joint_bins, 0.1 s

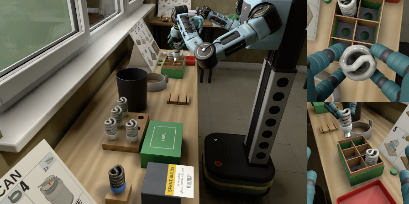R joints -24 39 41 115 -62 84 -156, 378 -316 999, 41 86 -30, 90 -43 0, 112, tips 19 -66 131, 19 66 131, -19 66 131, -19 -66 131. L joints 54 15 -52 102 65 -93 74, 449 -53 962, 6 -46 -88, -99 -11 0, 30, tips 19 23 130, 19 -23 131, -19 -22 131, -19 22 131. Torso joints 678. Base. Camera 377 1301 1373, 13 -85 -51, -99 -15 0

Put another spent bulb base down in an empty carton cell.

128 128 128 128 128 128 128 255 128 128 128 128 128 128 128 128 128 128 128 128 130 119 125 118 128 130 122 34 128 128 128 128 128 128 128 128 128 128 128 128 128 128 128 128
